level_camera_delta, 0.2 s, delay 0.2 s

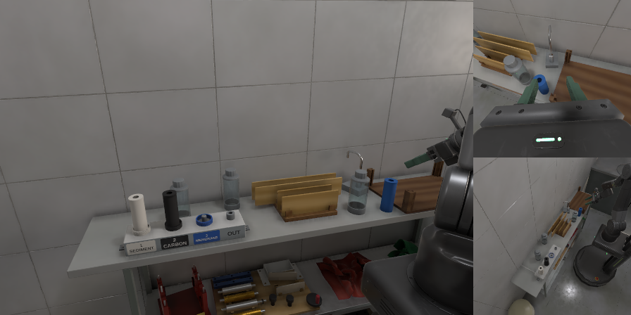R 539 325 813, -45 63 63, 82 0 58, 57. Base. Camera 500, -1 34 94, 100 3 0

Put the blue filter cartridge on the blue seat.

R467531498496474497500
